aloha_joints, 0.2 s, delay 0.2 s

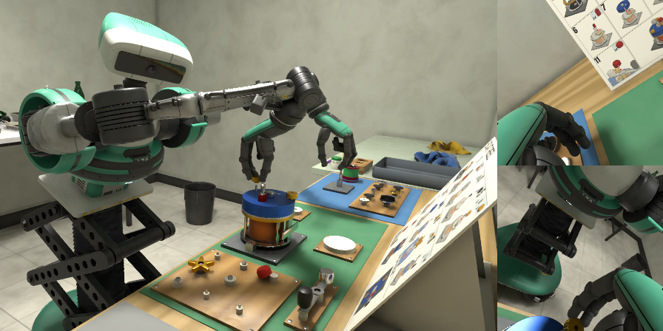R joints 126 11 -88 56 135 -113 -109, 548 -11 137, 2 6 -100, -97 26 0, 15, tips 15 32 124, 24 62 125, 6 62 125, -11 43 56, -22 42 51. L joints 139 58 -101 103 77 -74 53, 637 235 133, 0 0 -100, -100 -9 0, 29, tips 15 -24 124, 24 -69 125, 6 -69 125, -10 -40 66, -22 -40 59. Torso joints 70. Base. Camera 923 -683 356, -49 83 -25, 85 52 5
[2.430, 1.005, -1.761, 1.805, 1.350, -1.299, 0.918, 0.30, 0.015, -0.024, 0.124, 0.024, -0.069, 0.125, 0.006, -0.069, 0.125, -0.010, -0.040, 0.066, -0.022, -0.040, 0.059, 2.205, 0.187, -1.544, 0.970, 2.365, -1.974, -1.908, 0.16, 0.015, 0.032, 0.124, 0.024, 0.062, 0.125, 0.006, 0.062, 0.125, -0.011, 0.043, 0.056, -0.022, 0.042, 0.051, 0.070, 0.000, 0.000, 0.000]

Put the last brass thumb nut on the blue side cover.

[2.430, 1.006, -1.761, 1.807, 1.350, -1.299, 0.918, 0.31, 0.015, -0.024, 0.125, 0.024, -0.069, 0.125, 0.006, -0.069, 0.126, -0.010, -0.040, 0.066, -0.021, -0.039, 0.058, 2.206, 0.182, -1.545, 0.974, 2.343, -1.977, -1.902, 0.00, 0.016, 0.047, 0.119, 0.022, 0.053, 0.122, 0.005, 0.055, 0.122, -0.011, 0.043, 0.056, -0.021, 0.042, 0.051, 0.070, 0.000, 0.000, 0.000]
